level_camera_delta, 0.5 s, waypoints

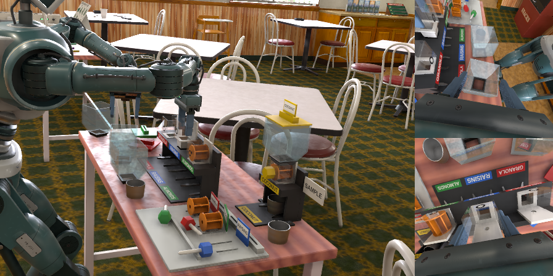R -32 498 1580, 0 100 1, -39 -1 92, 58. L -247 499 1703, 9 70 -71, -99 0 -12, 73. Base. Camera 667, 3 31 95, 100 -8 0

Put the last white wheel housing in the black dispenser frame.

R501529500500500500491 L500500500 B500500500
